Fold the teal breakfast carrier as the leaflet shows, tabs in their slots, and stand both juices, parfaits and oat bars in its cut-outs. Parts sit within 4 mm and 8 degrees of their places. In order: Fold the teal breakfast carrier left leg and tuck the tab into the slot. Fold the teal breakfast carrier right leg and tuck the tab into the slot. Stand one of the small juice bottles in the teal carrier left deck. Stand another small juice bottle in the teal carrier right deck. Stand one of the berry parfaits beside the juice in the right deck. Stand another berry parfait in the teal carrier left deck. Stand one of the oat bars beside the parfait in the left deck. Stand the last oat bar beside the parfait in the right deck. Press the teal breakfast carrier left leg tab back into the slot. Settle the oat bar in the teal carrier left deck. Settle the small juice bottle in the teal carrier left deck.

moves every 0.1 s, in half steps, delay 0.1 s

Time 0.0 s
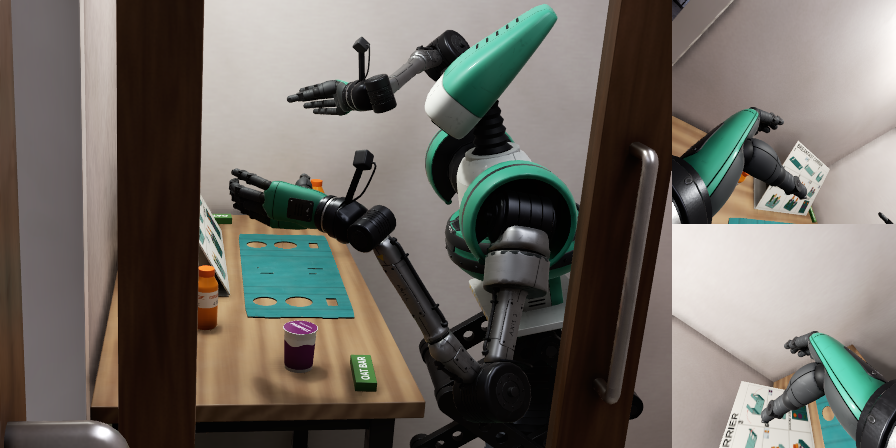C517 R487584756405525518520504598096t515488623i521606624m504606625r487607622l472604602e568563792 L480598627466494594594506535096t515512623i521394624m504394625r487393622l472396602e573669585

hold
R502494500e506490497 L502494500
R504482499e519468489 L504482499e504482497
R506466501500500502500e528444482 L504466499500500502500e508464497
R506454501e529430480 L504454501e510452499
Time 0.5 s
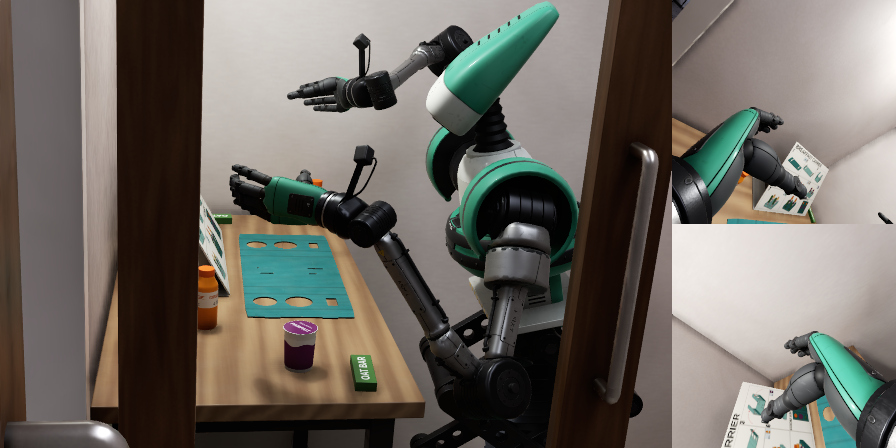C517 R487581756405524518520504598096t515488623i521606624m504606625r487607622l472604602e570560791 L481596627466494594594506535096t515512623i521394624m504394625r487393622l472396602e574668585

R504448499e529426478 L504446501e508444497
R502450500e525430478 L502448500e505444495
R500456500e520438483 L500456498e508450499
R500460500e514442486 L498462498e508454501
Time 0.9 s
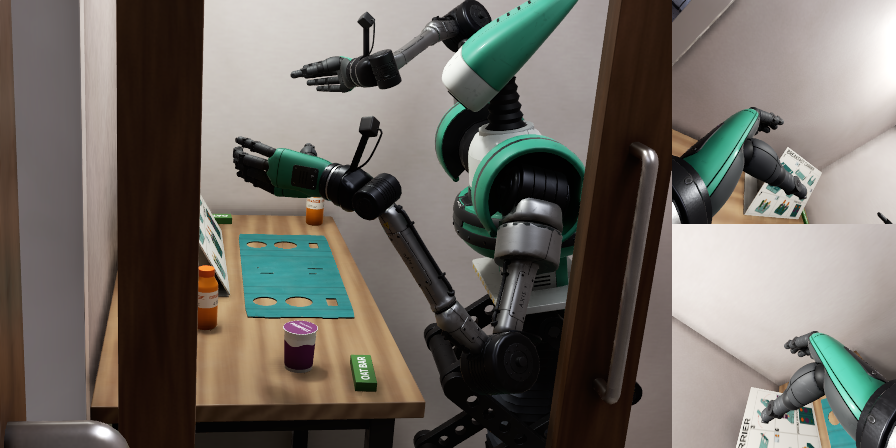C517 R488570756405524518520505598096t515488623i521606624m504606625r487607622l472604602e576545787 L482584627466494594594507534096t515512623i521394624m504394625r487393622l472396602e575656584

R500460500e512444486 L500462500e508454501
R500460500e512444486 L500458500e508454501
R500460500e510444486 L500460500e506454501
R500462500e510446486 L500462500e508456503
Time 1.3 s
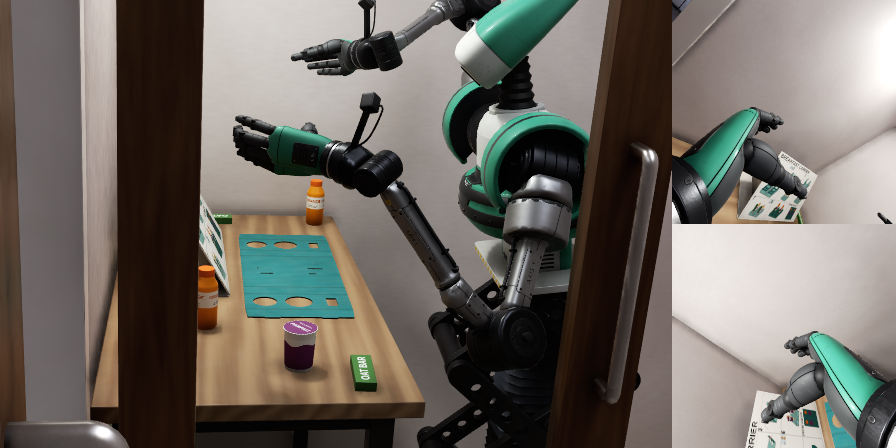C517 R488561756405524518520505598096t515488623i521606624m504606625r487607622l472604602e579532783 L481575627466494594594507534096t515512623i521394624m504394625r487393622l472396602e576646584

R498462500e508446487 L498462500e506456501
R498460500e508448487 L498462498e506454501
R498464500e506448487 L498464500e508456501
R498464500e506448487 L498464500e508456501
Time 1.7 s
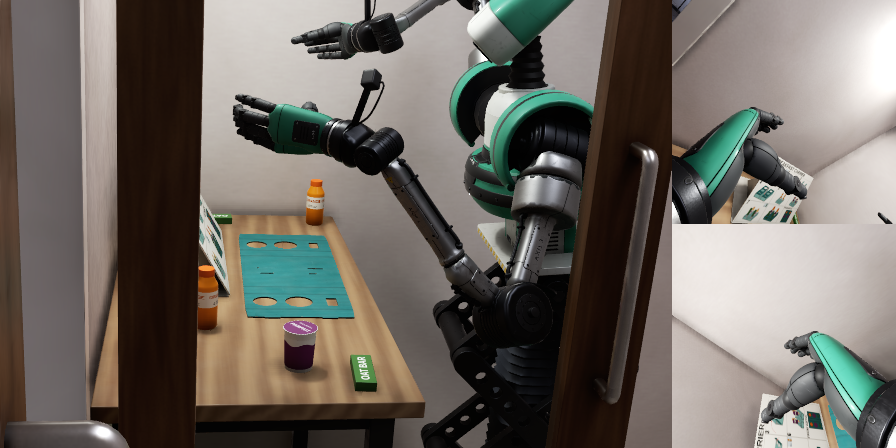C517 R487553756405524518520505598096t515488623i521606624m504606625r487607622l472604602e581520780 L481567627466494594594507534096t515512623i521394624m504394625r487393622l472396602e578636585

R498468500e504448485 L498468498e510458503
R498480500500500498500e502452486 L498480498500500498500e513464504
Re500472488 Le508482503
hold
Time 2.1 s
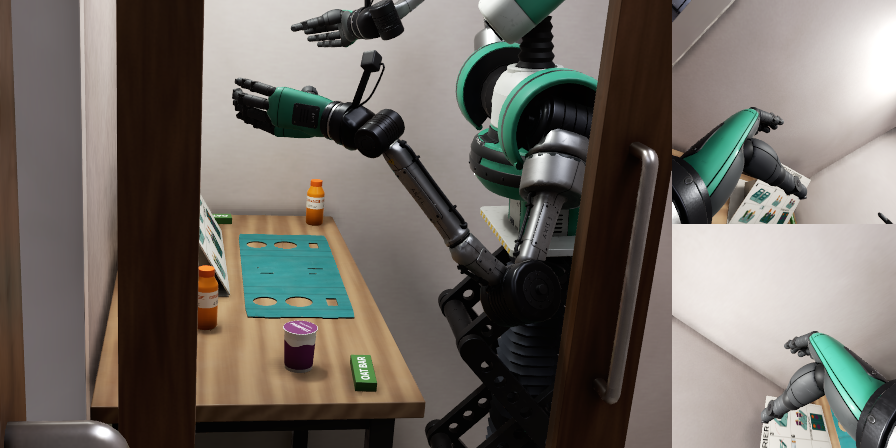C517 R487547756405524518520505598096t515488623i521606624m504606625r487607622l472604602e582509777 L481561627466494594594506534096t515512623i521394624m504394625r487393622l472396602e580627585

hold
hold
R500496500
hold
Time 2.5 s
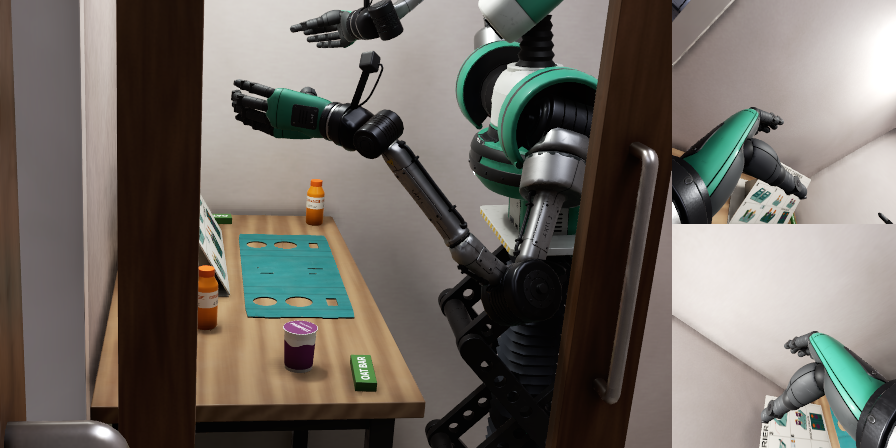C517 R487548756405525518520505598096t515488623i521606624m504606625r487607622l472604602e582508776 L480562627466494594594506534096t515512623i521394624m504394625r487393622l472396602e580627585

B505493500
B514482500
B521473499
B521472499
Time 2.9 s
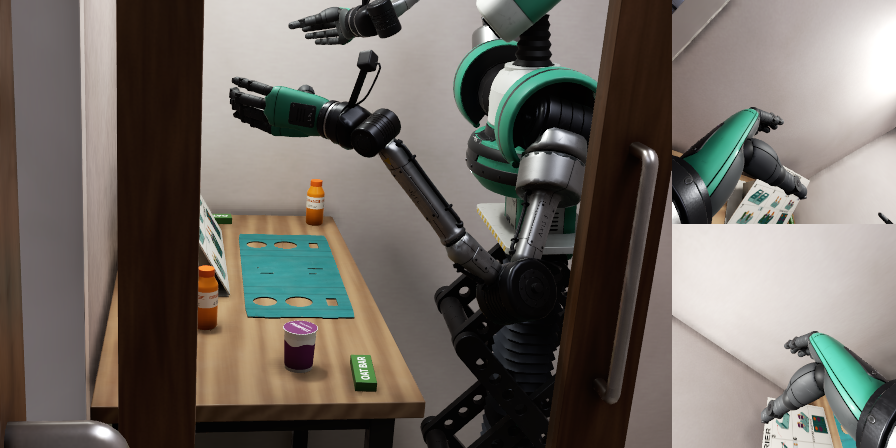C517 R484546759405524518520504598096t515488623i521606624m504606625r487607622l472604602e579508780 L478561630466494594594506535096t515512623i521394624m504394625r487393622l472396602e577626589

B516479499
hold
hold
L517496479
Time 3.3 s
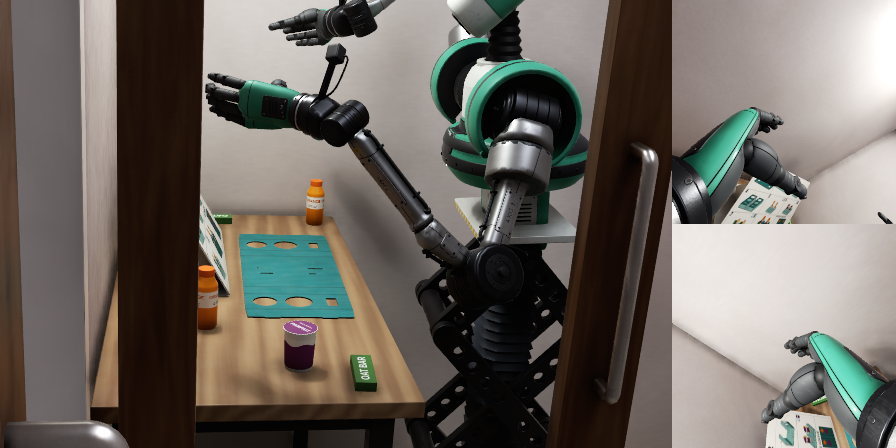C517 R475549770405525518520505598096t515488623i521606624m504606625r487607622l472604602e572508788 L469562641466495594594506534096t515512623i521394624m504394625r487393622l472396602e569627597

hold
hold
hold
hold
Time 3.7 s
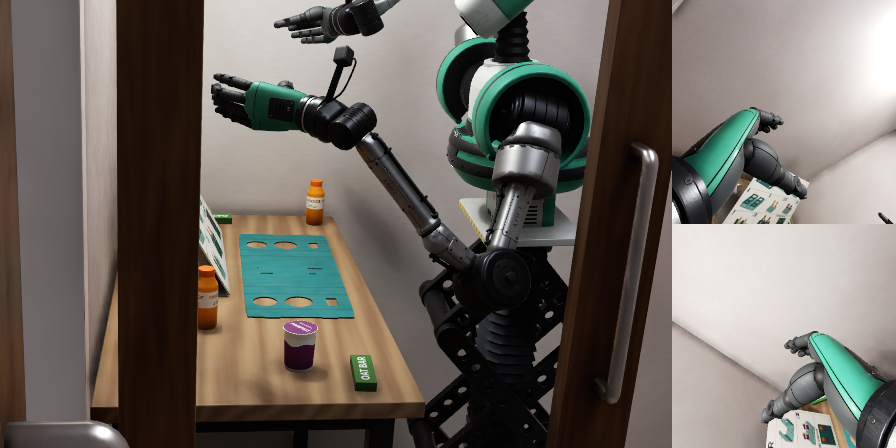C517 R477548768405525519520505598096t515488623i521606624m504606625r487607622l472604602e572508788 L470562639466495594594506534096t515512623i521394624m504394625r487393622l472396602e570627596

hold
hold
hold
hold
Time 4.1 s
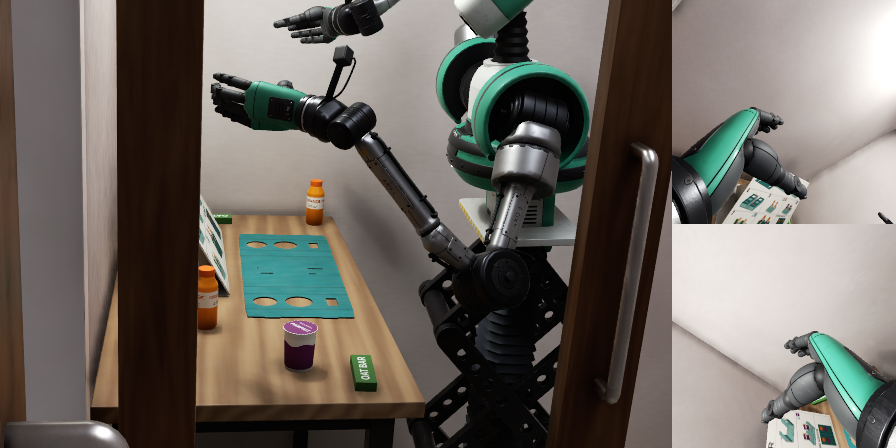C517 R477547767405524519520504598096t515488623i521606624m504606625r487607622l472604602e572508788 L471562638466494594594506534096t515512623i521394624m504394625r487393622l472396602e570627597

R497506505498500498500
R499514504495500495500
R503522504490498489500e505502507
R505534503484498486500e511504508
